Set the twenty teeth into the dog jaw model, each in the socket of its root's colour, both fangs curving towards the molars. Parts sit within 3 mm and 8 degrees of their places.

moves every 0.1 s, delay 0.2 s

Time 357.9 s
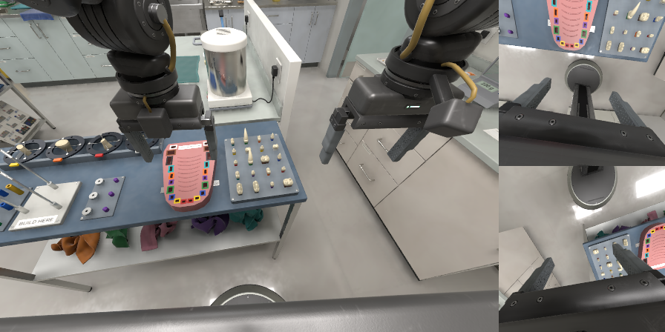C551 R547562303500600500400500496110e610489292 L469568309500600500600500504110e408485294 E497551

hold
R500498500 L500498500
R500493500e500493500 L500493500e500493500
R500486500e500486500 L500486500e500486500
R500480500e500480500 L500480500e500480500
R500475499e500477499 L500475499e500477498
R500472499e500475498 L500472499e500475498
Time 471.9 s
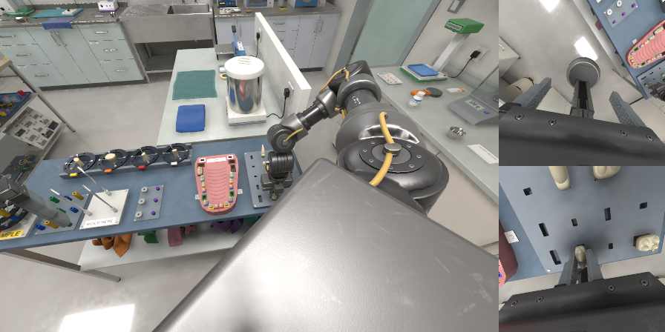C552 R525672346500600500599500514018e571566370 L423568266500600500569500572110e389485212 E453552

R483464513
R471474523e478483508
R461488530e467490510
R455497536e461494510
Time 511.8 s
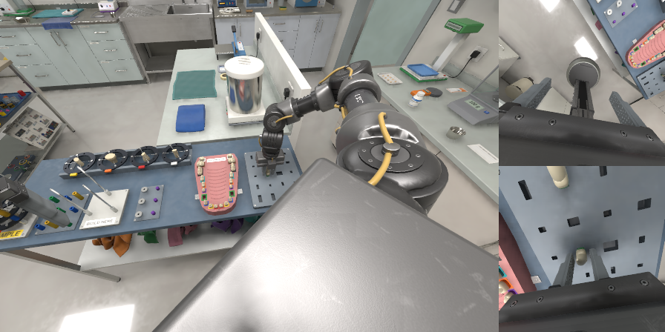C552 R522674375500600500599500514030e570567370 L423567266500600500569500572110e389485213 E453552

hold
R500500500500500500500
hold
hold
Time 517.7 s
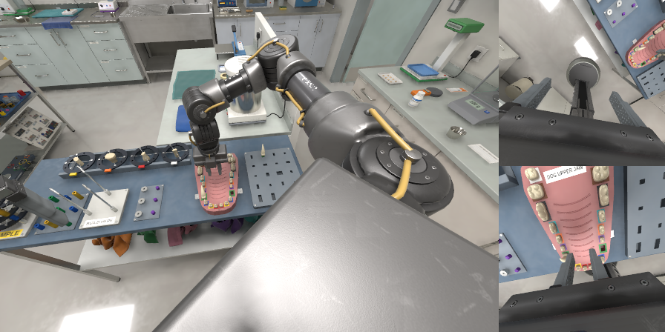C552 R472648361500600500599500514028e525554375 L423567266500600500569500572110e389485212 E453552

R543500540
R543500541e541495501
R544500542
R543500542501500500503
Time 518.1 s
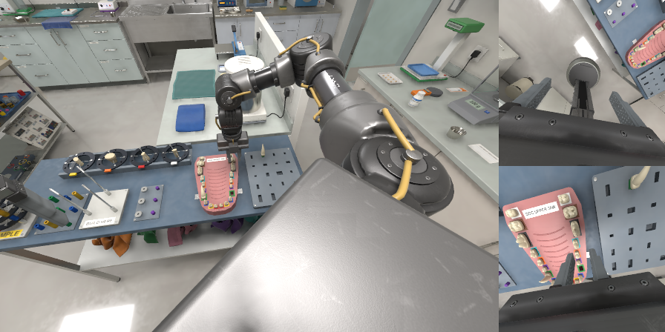C552 R490649378500600500599500514028e545553376 L423567266500600500569500572110e389485213 E453552

R544501542
R542504541
R541513539
R533526530
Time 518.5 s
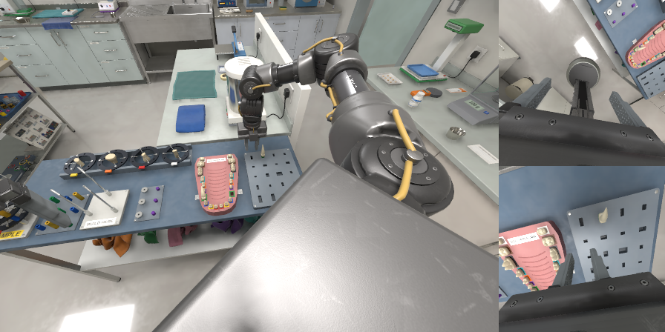C552 R507650395499600500599500514031e558554374 L423568266500600500569500572110e389485213 E453552

R520540519
R508546509
R502543503e486520501
R499532500500500500500
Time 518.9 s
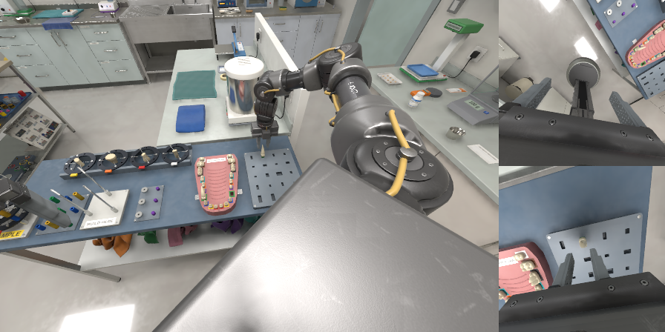C552 R517664404500600500599500514031e558561374 L423568266500600500569500572110e389485213 E453552

R500521499
R500510499
R500504499
hold
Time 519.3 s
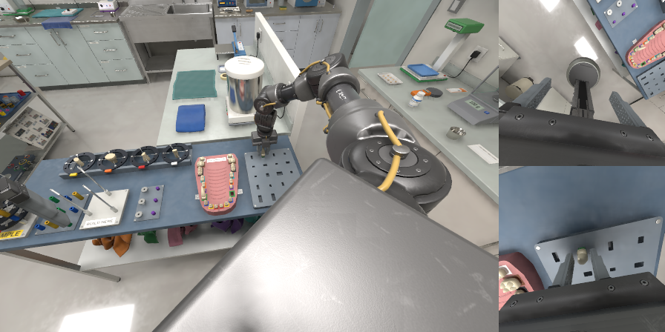C552 R518674404500600500599500514031e555565374 L423568266500600500569500572110e389485213 E453552

hold
R500500500
R500500500500500500469
hold
hold
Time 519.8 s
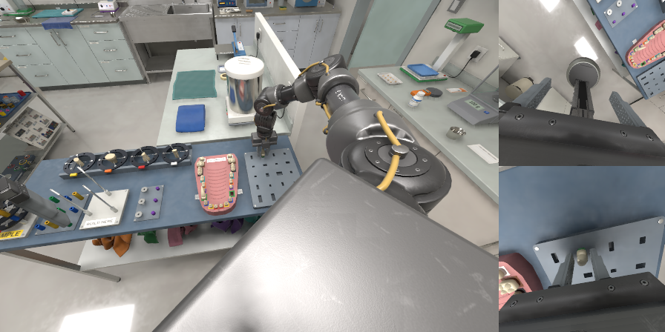C552 R517674404500600500599500514031e555565374 L423568266500600500569500572110e389485213 E453552

hold
R500499500
R500495500
R500490500
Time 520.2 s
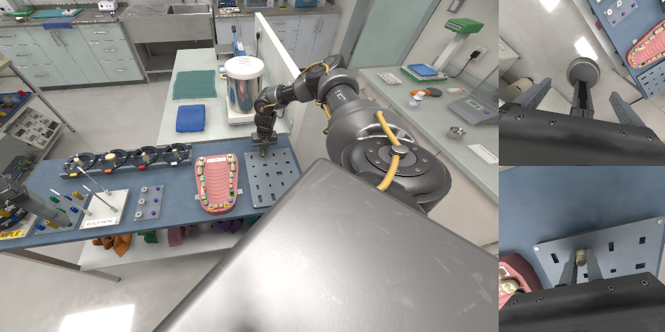C552 R517674404500600500599500514017e555565374 L423568266500600500569500572110e389485213 E453552

R500482500
R499474498
R495466491
R490464483
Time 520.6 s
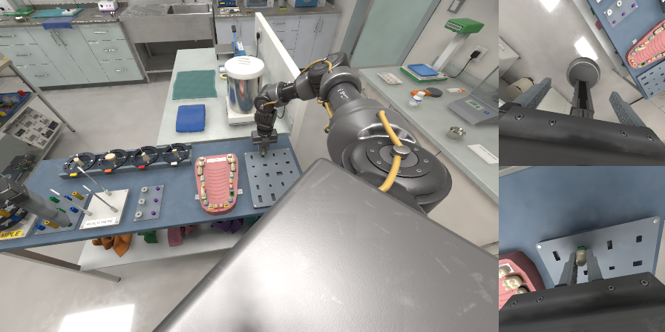C552 R517669404500600500599500514017e558562374 L423568266500600500569500572110e389485212 E453552

R482474470
R475487459
R470497453e486499503
R470499452e482500503
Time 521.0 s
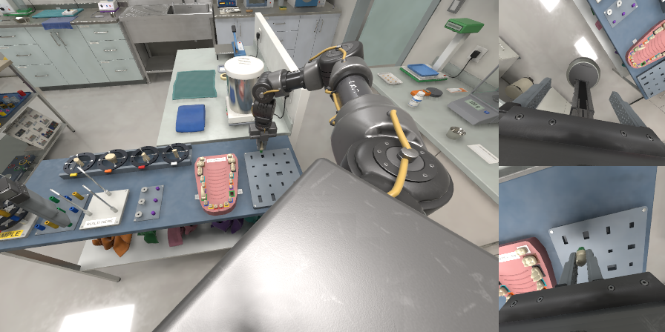C552 R512657395500600500599500514017e560557374 L423568266500600500569500572110e389485213 E453552

R470500451e478502503
R470500452e474503503
R471501452e469503503
R471499453
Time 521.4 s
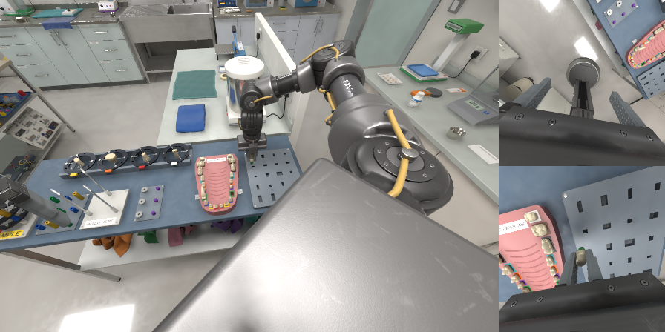C552 R500657376500600500599500514017e551558375 L423568266500600500569500572110e389486213 E453552

R473499456
R475500460
R479504466
R483507472
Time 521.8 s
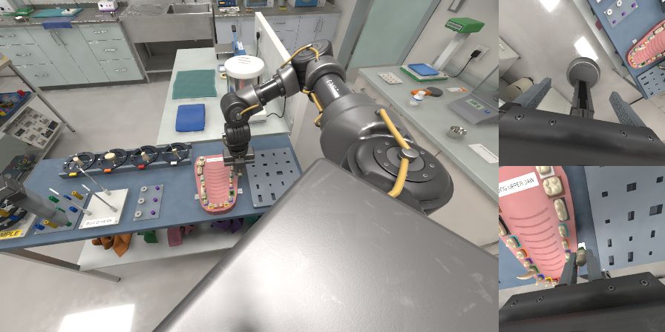C552 R489656358500600500599500514017e537559376 L423567266500600500569500572110e389485212 E453552

R490513483
R496516493
R500515499
R501510500
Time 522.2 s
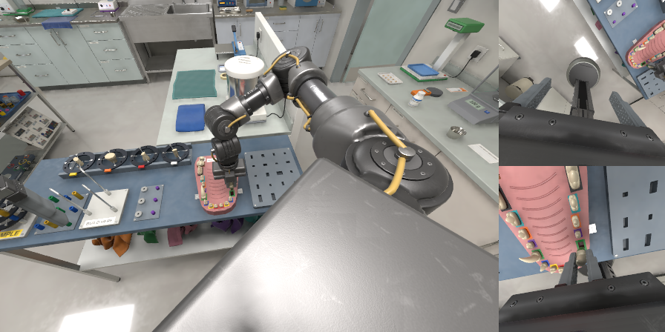C552 R483659348500600500599500514017e529563375 L423567266500600500569500572110e390485212 E453552

R500505500
hold
hold
hold
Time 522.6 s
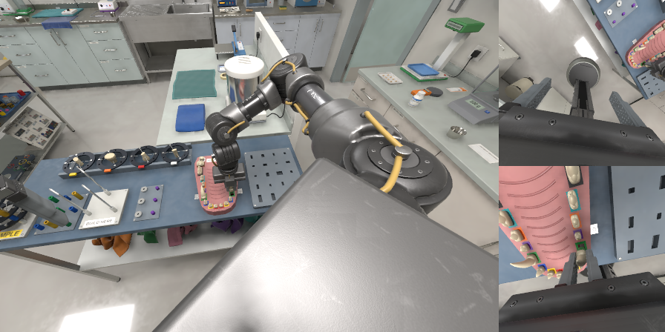C552 R482663348500600500599500514017e529565374 L423567266500600500569500572110e389485212 E453552

hold
R500504500
R500508500
R500513500
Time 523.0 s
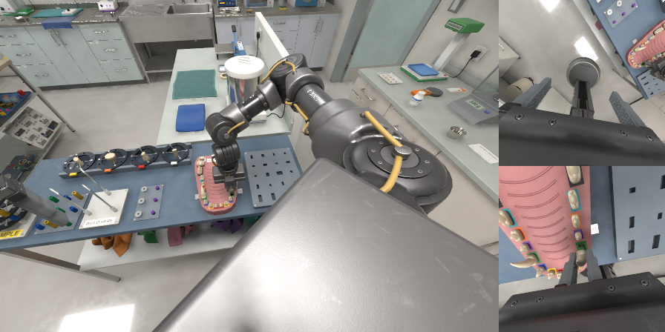C552 R482664348500600500599500514017e529565374 L423567266500600500569500572110e389485212 E453552

R500515500
R500515500
R500511500
R500506500
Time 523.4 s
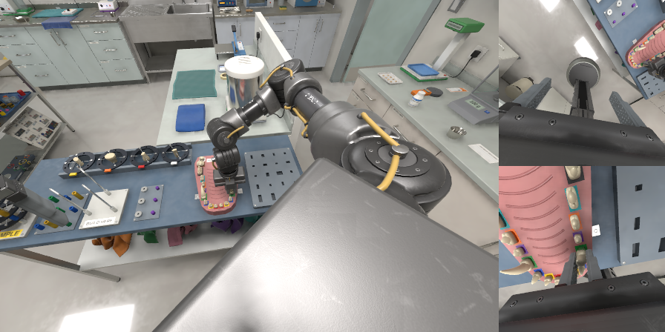C552 R482669348500600500599500515017e529569374 L423567266500600500569500572110e389485212 E453552

hold
hold
R500501500500500500513
hold
hold
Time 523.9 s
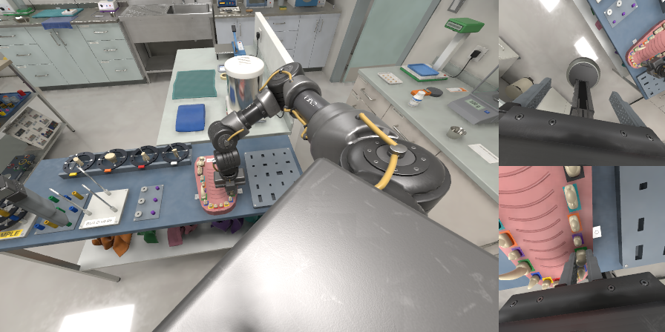C552 R482671348500600500599500514017e528570374 L423567266500600500569500572110e389485212 E453552

hold
R500494500e499492501
R500483500
R500468500
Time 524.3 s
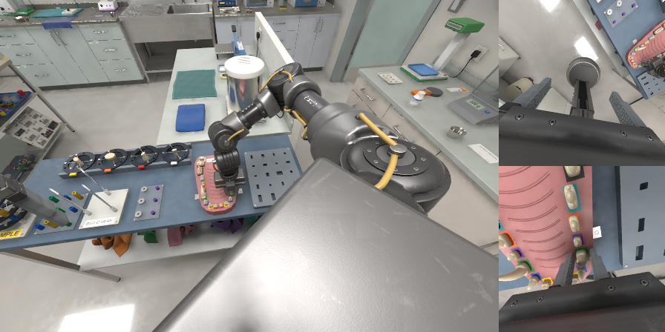C552 R483671348500600500599500514030e528569373 L423567266500600500569500572110e389485212 E453552

R500455499
R507448500500500500505
R519450502e521464504
R534461504500500499513e534468503 Le500500500
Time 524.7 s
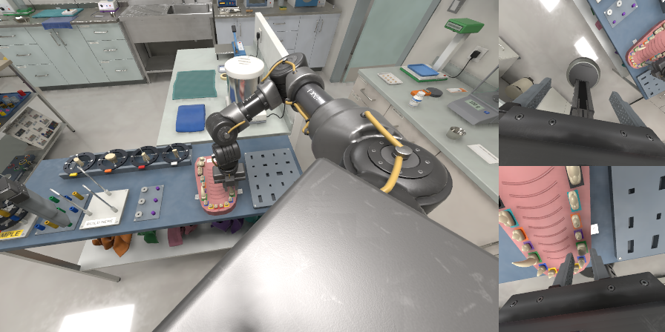C552 R482658348499600500599501514030e531559375 L423568266500600500569500572110e389485213 E453552

R544477505e546480502
R546489505500500499505e549493500
R541495505e543499497
R530497504e534498497
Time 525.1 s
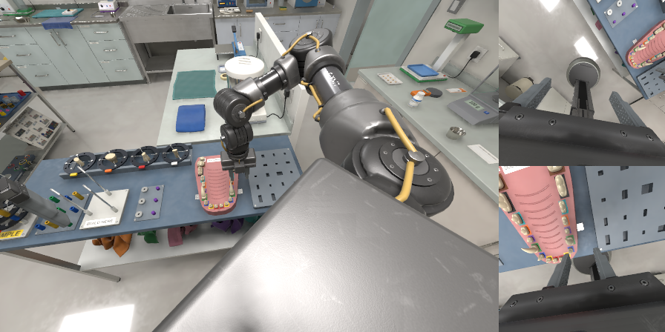C552 R496644350500600500599500515048e548550376 L423567266500600500569500572110e389485213 E453552

R519499502
R509499501
R504500500
R501500500500500500503
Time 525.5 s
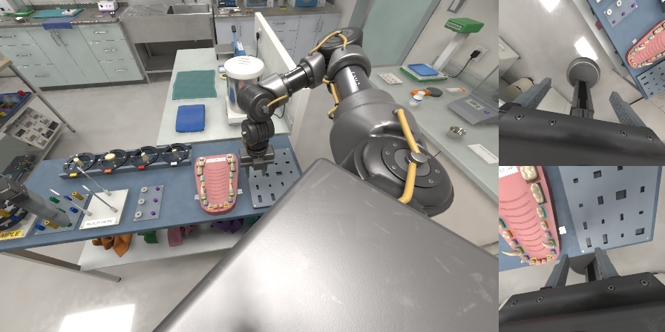C552 R507643351500600500599500515048e557551374 L422568266500600500569500572110e389485213 E453552

hold
hold
hold
hold
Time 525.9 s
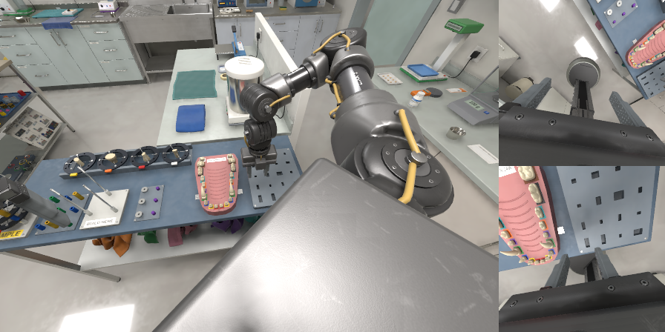C552 R508643351500600500599500515051e558551374 L423568266500600500569500572110e389485213 E453552

hold
hold
hold
hold
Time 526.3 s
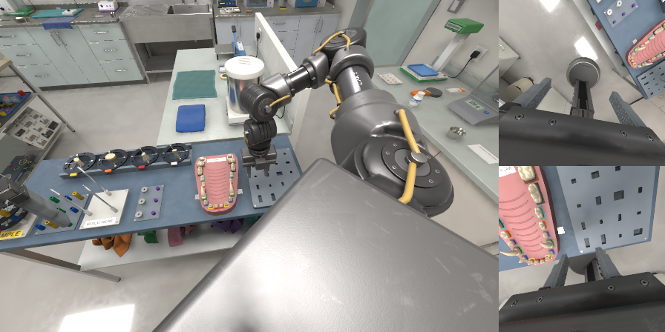C552 R508643351500600500599500515051e558551375 L423568266500600500569500572110e389485213 E453552

hold
hold
hold
hold
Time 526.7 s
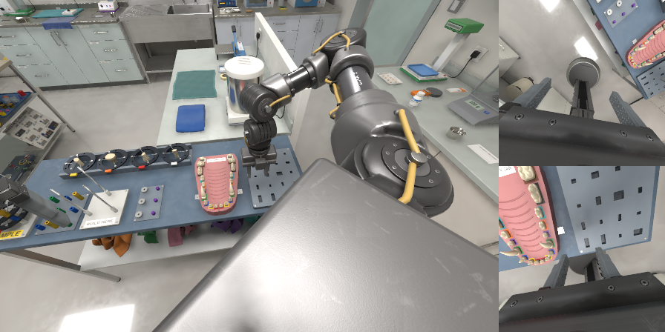C552 R508643351500600500599500515051e558551374 L423568266500600500569500572110e389485213 E453552

hold
hold
hold
hold
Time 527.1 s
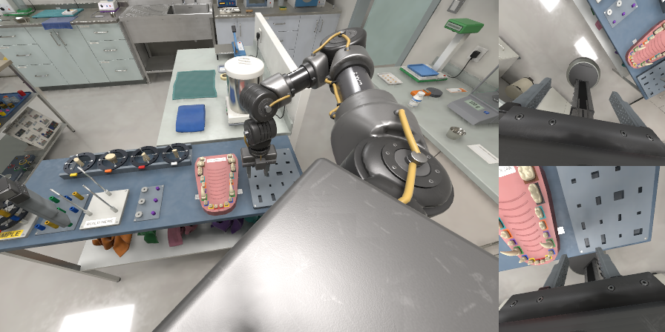C552 R508643351500600500599500515051e558551374 L423568266500600500569500572110e389485213 E453552

done
